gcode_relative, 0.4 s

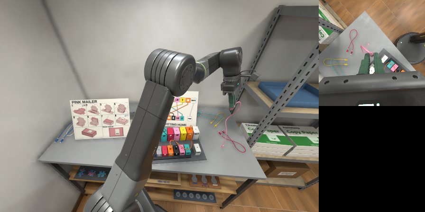R 63 -639 414, -33 -7 -94, -20 98 0, 10. Base. Head -38 39. Camera -102 -56 791, 62 -48 -62, -61 -79 0

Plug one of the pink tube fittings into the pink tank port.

G91 G1 X16.1 Y0.9 Z-37.5 A0.7 B0.4 C0.0 S0.0
